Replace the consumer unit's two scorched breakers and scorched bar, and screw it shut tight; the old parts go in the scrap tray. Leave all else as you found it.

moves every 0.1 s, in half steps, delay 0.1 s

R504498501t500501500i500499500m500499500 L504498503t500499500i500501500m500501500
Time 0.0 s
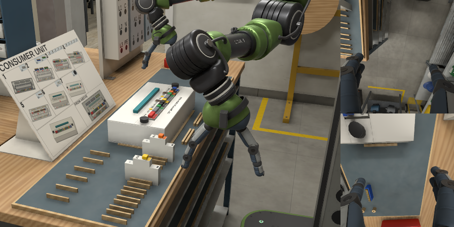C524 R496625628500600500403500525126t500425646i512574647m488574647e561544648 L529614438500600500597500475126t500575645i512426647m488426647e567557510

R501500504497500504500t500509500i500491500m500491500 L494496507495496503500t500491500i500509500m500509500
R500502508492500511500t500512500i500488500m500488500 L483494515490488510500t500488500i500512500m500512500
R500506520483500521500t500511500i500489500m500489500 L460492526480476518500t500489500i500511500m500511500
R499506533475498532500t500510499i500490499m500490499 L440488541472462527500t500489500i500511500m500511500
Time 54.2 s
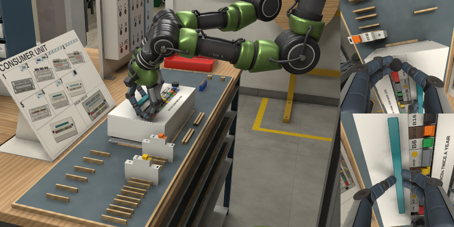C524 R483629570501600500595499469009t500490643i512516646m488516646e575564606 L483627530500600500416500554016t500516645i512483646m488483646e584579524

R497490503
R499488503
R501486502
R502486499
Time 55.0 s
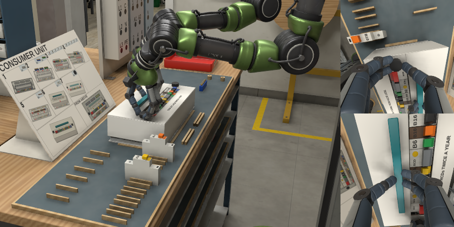C524 R483629570500600500595500469000t500503636i512509644m488509644e576564606 L483627531500600500416500554016t500517645i512483646m488484646e584579524

Rt500509497i500482491m500482490 Lt500491497i500508497m500507498
Rt500477517i500512508m500512508 Lt500492497
Rt500481516i500509508m500509508 Li500507498
Rt500483514i500506506m500507507 Lt500493498m500507498
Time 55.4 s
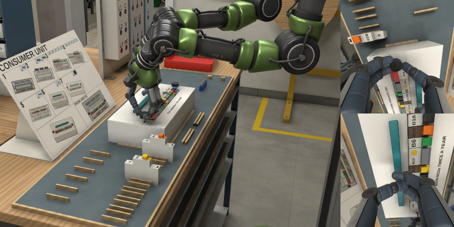C524 R483628569500600500595500469000t500512631i512499641m488498640e575564606 L483627530500600500416500554016t500517645i512483646m488483646e584579524

Rt500484510i500503501m500504502 Lm500506498
R503496501i500502500 L504498500
R503494501t500478509i500508501m500509501 L503502501t500494498i500506498
R501494502t500471509i500515502m500516502 L503506501m500505498
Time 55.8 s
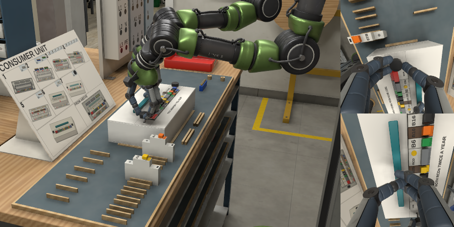C524 R483628570500600500595500469000t500510635i512503645m488502645e576564606 L483627530500600500416500554017t500517645i512483646m488483646e584579524

Rt500468510i500518503m500519503 L503510503t500495498i500505498
Rt500472508 L503510503
Rt500488502i500508501 L505510502
Ri500503500 L505508502t500493498i500506498m500506498
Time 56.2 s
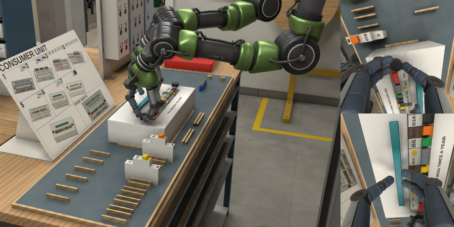C524 R483627570500600500595500469019t500482644i512518647m488518647e575564606 L483629530500600500416500554017t500517645i512483646m488483646e584579524

Rm500501500 Lt500490496i500508497m500508497
L503500501t500489496
Rt500501501i500500499m500500499
Lt500489496i500509497m500509497
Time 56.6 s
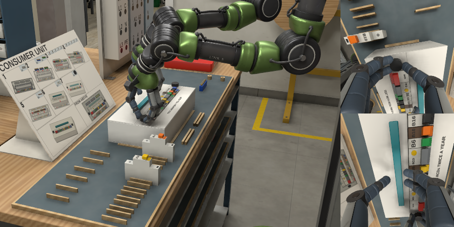C524 R483627570500600500595500469026t500478645i512521647m488521647e575564606 L483630530500600500416500554016t500517645i512484646m488484646e585579524

Lt500488496i500510497
Lm500510497
hold
Lt500489496i500509497m500509497
R503496501 Lt500490497m500508497
R503492503 Lt500491497i500508497
R507484506 Li500507497m500507497
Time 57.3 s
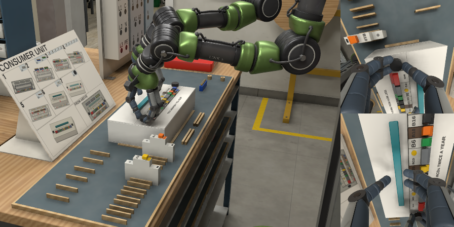C524 R483627570500600500595500469025t500479645i512521646m488521647e575564606 L483630530500600500416500554016t500517645i512484646m488484646e585579524

R514480518500508500500 Lt500492498i500506498m500506498
R529480538500524500500
R544484559500542500500 Lt500492497
R561492579500558500500
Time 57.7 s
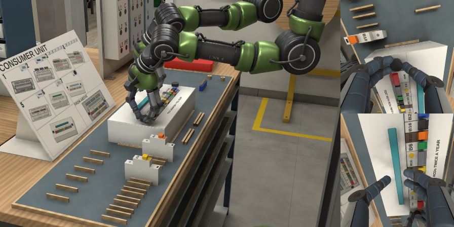C524 R485624572500600500593500464025t500479645i512521646m488521647e578566607 L483630530500600500416500554017t500517645i512484646m488484646e585579524

R569498588500570500500 Lt500493497i500505498
R572502594500576500500 Lt500493498m500505498
R568504591500574500500 Lt500492498i500506498m500506498
R564504586501570497500 Lt500490497i500508498m500508497
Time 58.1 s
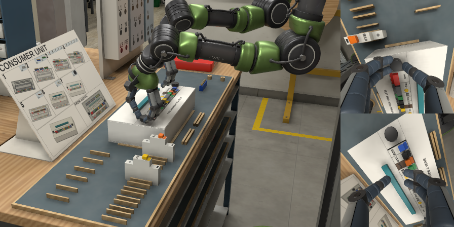C524 R495624586499600499573500432025t500479645i512521646m488521647e586571614 L483630530500600500416500554017t500517645i512484646m488484646e584579524

R556504572501560497500
R541502552501544497500 Lt500491497i500507498m500507497
R526500532502526499500 Lt500493498i500506498m500506498
Lt500494498i500505498m500505498
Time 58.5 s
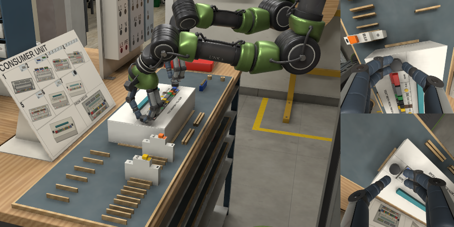C524 R505624599499600499543500410025t500479645i512521646m488521647e592575619 L483630530500600500416500554016t500517645i512484646m488484646e584579524

hold
R503500501500502500500 Lt500495498i500504498m500504498
hold
R503498501 Lt500494498m500505498
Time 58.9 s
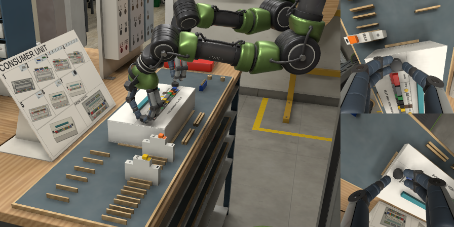C524 R506624601500600500538500408025t500479645i512521646m488521647e593575619 L483630530500600500416500554017t500518645i512484646m488484646e584579524

R503498501500486500500t500505500i500495500m500495500 Lt500490497i500507498m500508498
R501500502500456500500 Lt500487496i500510497m500510497
R500504500500428500500t500505500m500495500 Lt500487495
R500506500500412500500t500502499i500499499m500498499 Lt500489496
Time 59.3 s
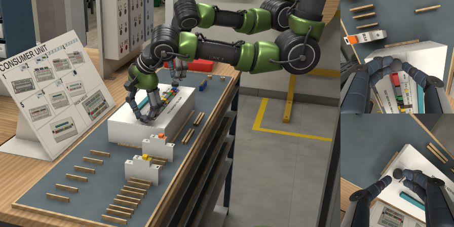C524 R506625601500600500546500411019t500482646i512518647m488518647e594575620 L483630530500600500416500554016t500517645i512483646m488484646e584579524

R502504499500408500500t500510496i500493497m500493497 Lt500491497i500508498m500508497
R503504501500408500500t500504499i500497499m500497499 Lt500492497i500507498m500507497
R503508501498402501500t500512495i500491497m500491497 Lt500493498i500506498m500506498
R503518501498390501500t500516492i500487495m500486495 Lt500494498i500505498
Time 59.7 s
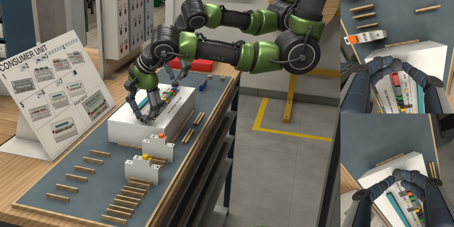C524 R506626601501600500585499448006t500489643i512513645m488512645e601578623 L483630531500600500416500554016t500517645i512484646m488484646e584579524

R503522501499404503500t500497502i500503502m500503502 Lt500495498m500505498
R501516502499478503500t500490505i500506503m500507503
R503510503499558503500
R505510502500616500500t500491503i500507503m500508503 Lt500492498m500506498
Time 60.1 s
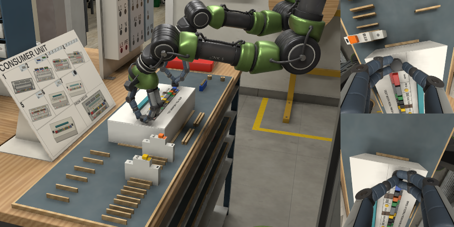C524 R506628601500600500600500496000t500493642i512508644m488508644e606579627 L483630530500600500416500554017t500518645i512484646m488484646e584579524

R504512505502640499500t500490503i500507503m500508503 Lt500489497i500507498m500508498
R504512505502648499500t500489504i500508504m500508504 Lt500488496i500508498m500508497
R504512505502650499500t500489505i500509504m500508504 Lt500488495i500509497m500509496
R506510504502652499500t500488505i500509504m500509504 Lt500491497i500507498m500507497
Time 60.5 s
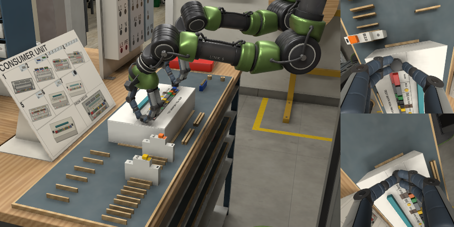C524 R506628601500600499571499430003t500490643i512510645m488511645e598577622 L483630530500600500416500554016t500517645i512484646m488484646e584579524

R506508504504634498500t500494502i500510504 Lt500493498i500505498m500506498
R503498503504552498500t500502499m500509504 Lt500494498m500505498
R503488501504456498500t500505498i500511504m500509504
R502486499502388499500i500511504m500509504 Li500505499
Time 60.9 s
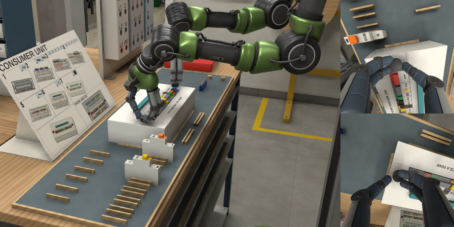C524 R506628601500600499506499400014t500481647i512511646m488512646e587573618 L483630531500600500416500554017t500517645i512484646m488484646e584579524

R504490500501362502500i500505501m500503501 Lt500493498m500507498
R503494501501354502500i500496499m500496499 Lt500490497i500508498m500509497
R503498501501354502500i500493498m500494498 Lt500491497m500508497
R501508502499358503500i500494498m500495498 Li500507498
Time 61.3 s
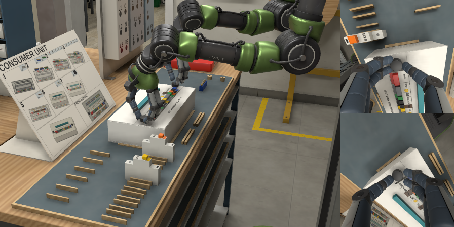C524 R506626601502600499572498431018t500484646i512520649m488519649e598577622 L483630531500600500416500554017t500517645i512484646m488484646e585579524

R501518502499368503500 Lt500492497i500505498m500506498
R501520502500438504500 Lt500494498i500504498m500505498
R501512502500528504500 Lt500497499i500502499m500503499
R505508502498600501500
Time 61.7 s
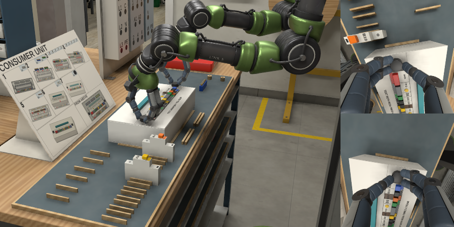C524 R506628601501600501600499498012t500486645i512515647m488515647e605579627 L483630531500600500416500554017t500517645i512484646m488484646e584579524

R503508503500634500500 Lt500494498i500504499m500504498
R503508503502646499500t500499501 Lt500491497i500506498m500506498
R503506503502650499500m500499499 Lt500489496i500507498m500508497
R506506504502650499500m500498499 Lt500489496
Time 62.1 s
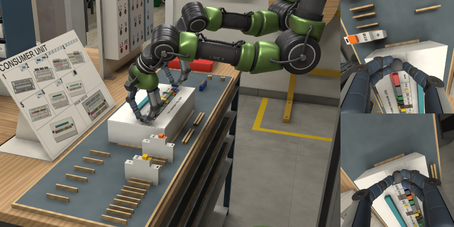C524 R506629601501600499577499436012t500486645i512514647m488515647e600577623 L483630530500600500416500554017t500518645i512484646m488484646e584579524

R506504504502650499500 Li500507498
R506504504504620498500
R504504505504572498500t500498502i500499500
hold
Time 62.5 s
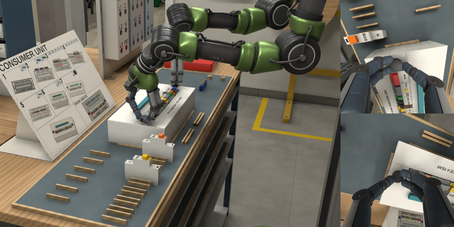C524 R506629601499600499503499400012t500486645i512515647m488515647e587573617 L483630531500600500416500554016t500517645i512484646m488484646e584579524

Rm500497499
Rt500497501i500498499 Lt500491497
hold
R503506503499472498500t500496501
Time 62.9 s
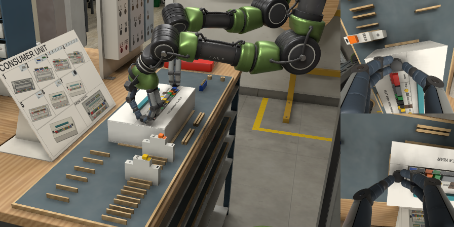C524 R506628601500600500490500400011t500486646i512515647m488515646e585572617 L483630531500600500416500554016t500517645i512484646m488484646e584579524

R503506503500424500500i500498499
R503506503500382500500
R503506503501360502500m500498500
R503506503501354502500 Lt500492497i500506498m500506498
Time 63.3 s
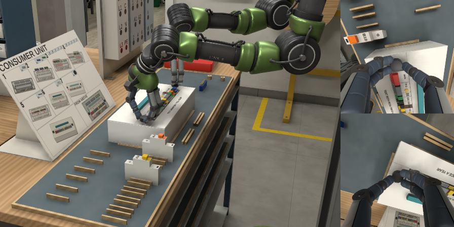C524 R506629601500600499527499404012t500485645i512514646m488514646e591574618 L483630530500600500416500554016t500517645i512484646m488484646e584579524

R502506504501354502500 Li500505498
R503506501501356502500
R503506501501360502500i500500501m500499500
R503500501499406503500 Lt500491497i500506498m500507498
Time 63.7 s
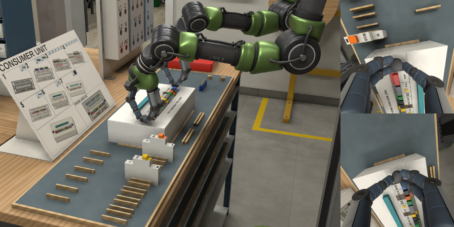C524 R506628601501600500592499460011t500485645i512514646m488513646e602578624 L483630530500600500416500554017t500518645i512484646m488484646e584579524

R502488504499492503500 Lt500490497i500507498
R503480503500574500500m500500501 Lm500507497
R503482501500622500500 Lt500493498i500504499m500505498
R503490501500642500500t500501499m500501500 Lt500495498
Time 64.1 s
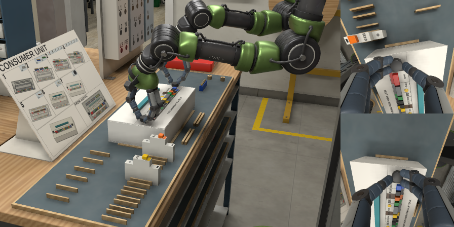C524 R506627601501600500598499481013t500483646i512514647m488513647e605579626 L483630531500600500416500554016t500517645i512484646m488484646e584579524

R502494504501648502500t500502499 Lt500496499i500503499m500504499
R502500504503650501500
R503512503504650498500
R503520503504620498500
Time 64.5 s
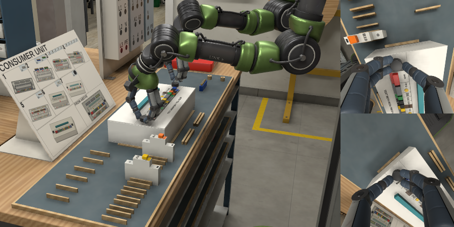C524 R507626601500600498549499413012t500484646i512514647m488513647e595576620 L483630531500600500416500554017t500518646i512483646m488483646e584579524

R503516503504530498500 Lt500496499m500503499
R502512504502438499500 Li500502500
R503512503502378499500m500502502
R506510504502358499500
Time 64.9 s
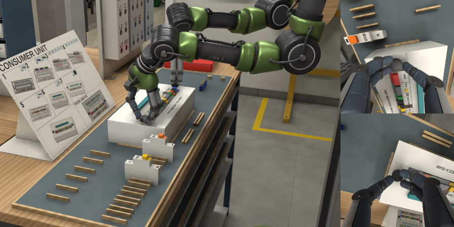C524 R506628601500600499520499402011t500484645i512514647m488512645e590574618 L483630530500600500416500554018t500518646i512483646m488484646e584579524

R506510504502354499500i500500499m500504503 Lt500497499i500502499
R507510506503354501500t500501500m500506503 Li500501499m500502499
R505508507503358501500m500506504 Lm500501499
R505506507502376504500m500507504 Lt500497499
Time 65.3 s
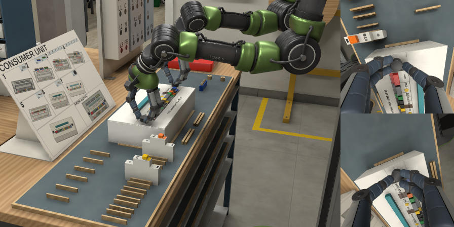C524 R506628600501600499588498452011t500484645i512514647m488510644e601578624 L483630530500600500416500554018t500518646i512483646m488484646e584579524

R503496507501454502500m500508504 Lt500495498i500502499m500502499
R503486507501542502500m500508504 Lt500491497i500505499m500505499
R504486505502608499500m500508504 Lt500490496i500506498m500507498
R503486501503636501500m500499499
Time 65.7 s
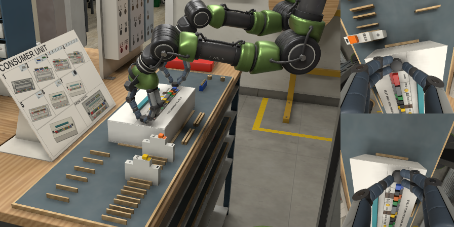C524 R506627601501600499599499487013t500485645i512514646m488516648e605579626 L483630531500600500416500554018t500518645i512483646m488483646e584579524

R503492501503646501500m500496498 Lt500492497
R503496503503648501500 Lt500493498
R503506503503648501500 Lm500506498
R503518503502642499500
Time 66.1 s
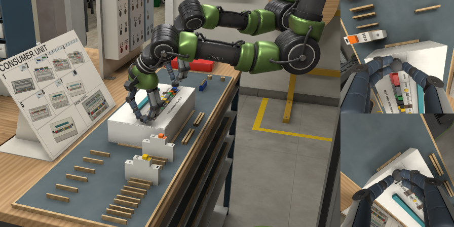C524 R506626601500600499557499418012t500485645i512514646m488515647e596576621 L483630531500600500416500554017t500517645i512483646m488483646e584579524

R503520503504568498500 Li500505498
R501512502502472499500 L503498501t500493498i500504499m500505499
R503506501501394497500 Lt500494498
R503506501499362498500 Lt500493498i500505499
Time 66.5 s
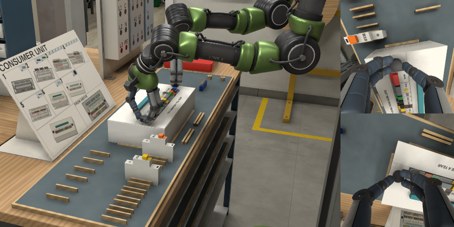C524 R506628601500600500513500401012t500485645i512514646m488514647e589573618 L483630530500600500416500554017t500517645i512483646m488483646e584579524

R503506501500352500500i500500501 Lm500505498
R503506501501352502500 Lt500493498i500504499
R504506500501354502500 Lt500497499i500502500m500502499
R504504500501360502500i500500501 Li500501499
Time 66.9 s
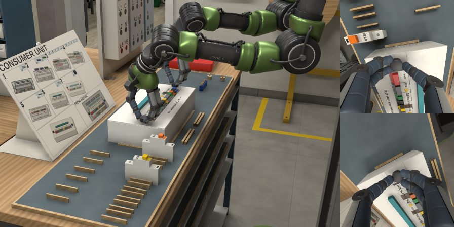C524 R506628601501600499583498444012t500485645i512514646m488514646e600577623 L483630531500600500416500554017t500518646i512483646m488484646e584579524

R503504501500390504500
R501504502500436504500 Lt500497499i500501499m500502499
R503504503499474503500 Lt500496499i500502500
R503504503 Lt500494498i500504499m500504499
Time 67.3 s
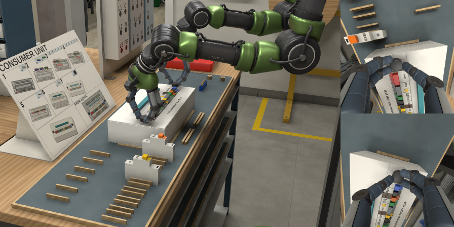C524 R506628601500600500600500508012t500485646i512514647m488514646e606579627 L483630531500600500416500554018t500518646i512483646m488483646e584579524

Lt500492497i500505498m500505498
Rt500500499i500501500m500501500 Lt500493497
R503496501t500493500i500508500m500508500 Li500504499
R503484501t500492500i500509500m500509500 Lt500493498i500505499m500505499
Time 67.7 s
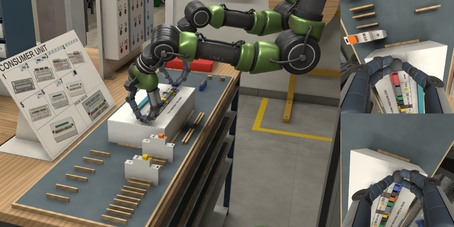C524 R506628601500600500599500510013t500484645i512514647m488514646e606579627 L483630531500600500416500554017t500517645i512483646m488483646e584579524

R489474485500504500500t500492500i500509500m500509500 Lt500490497i500507498m500507498
R472468460500514500500t500498500i500503500m500503500 Lt500488496i500509497m500509497
R452476431500526500500i500499500m500499500 Lt500489496i500508497
R438486413500534500500 Lt500490496m500508497
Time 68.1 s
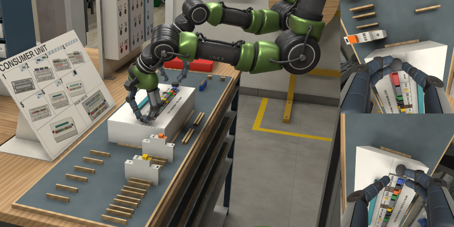C524 R503625597500600500600500506028t500477645i512522647m488523646e604578626 L483630531500600500416500554016t500517645i512483646m488484646e584579524

R431494403501538502500t500501500 Li500507498m500507498
R428496400501540502500 Lt500493498i500505499m500505499
R434504404501538502500 Lt500494498i500504499
R440516414500534500500
